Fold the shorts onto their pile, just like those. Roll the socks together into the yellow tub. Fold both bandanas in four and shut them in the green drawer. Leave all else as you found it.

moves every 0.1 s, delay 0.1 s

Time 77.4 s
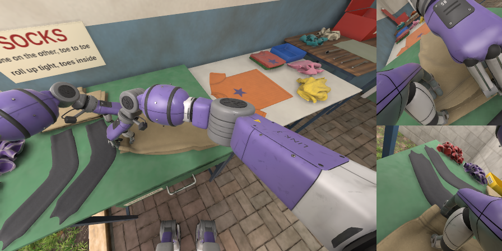C555 R433617310500600500407500463024t515530623i521567625m504571625r488568622e521558293 L422617335501600500408501461026t516469622i521429624m504427624r488428622e382549260 E500555

Rt500493501i500504500m500502500r500504500 Lt500501501i500504500r500505500
Rt500491501i500505500m500503500r500507500 Lt499505503i500502501m500502501r500504500
Rt500491501 Lt499506502i500500501r500504500
R501503501t500491502i500502501 Lt500505502m500502501r500504500
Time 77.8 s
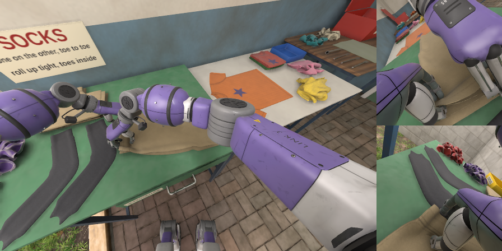C555 R433617309500600500407500463030t515527623i521571625m504572625r488571622e521558293 L422617335501600500408501461017t516465622i521434624m504431624r488432622e382549260 E500555

Rt500496501i500499500m500498500r500498500 Lt500503501r500504500
Rt500503500m500499500r500495500 Lt500504501i500499501m500501501r500501500
Rt501510498i500494499m500497499r500495500 Lt500506500i500497500m500499500r500496500
Rt501514497i500492499m500496499 Lt500507500i500495500m500498500r500493500
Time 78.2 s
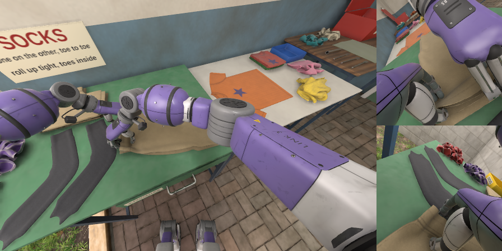C555 R433617309500600500407500463031t515525623i521571625m504572625r488571622e521558293 L422617335501600500408501461022t515470624i521434625m504431625r488436622e382549260 E500555

Rt501511498i500494499r500498500
Rt501505500i500498500r500497500 Lt500504501i500495501m500498501r500494500
Rt501502500m500498500r500497500 Lt500500501i500499501m500501501r500499500
Rr500497500 Lt500492499i500502500m500501500r500503500
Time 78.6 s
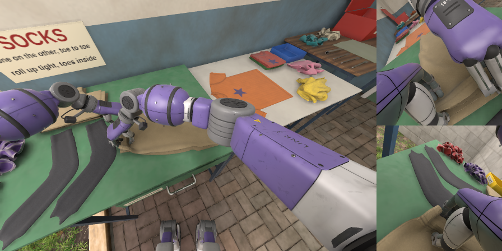C555 R433618310500600500407500463019t515534622i521566624m504569624r488568622e521558293 L422617335500600500408500461031t515476624i521431625m504429625r488430621e382549260 E500555

Rt500500501r500497500 Lt501482496i500507499m500504499r500505500
Rt500498501i500501500m500499501 Lt502479494i500510498m500506499r500504500
Rt500500501i500499500 Lt502483495i500510498m500506499r500503501
Rt501505499i500496500m500497500r500498499 Lt501490497i500509498m500506499r500503501
